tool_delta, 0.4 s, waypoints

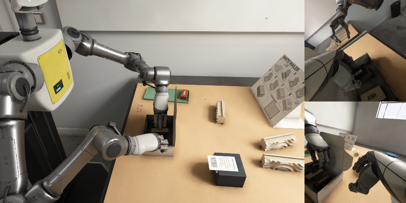R -9 633 610, 19 85 48, 96 -27 11, 43, tips 14 22 134, 25 80 136, 7 80 135, -11 81 131. L 16 681 818, -1 100 1, 3 -1 100, 33, tips 14 -26 134, 24 -75 136, 6 -75 135, -12 -75 131. Base. Camera 805, -1 56 83, 100 2 0

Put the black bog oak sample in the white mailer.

R500500500500500500501t500500500i500500500m500500501r500499500 L500468548501499505485t500479494i500512497m499506498r500503499 B500500500
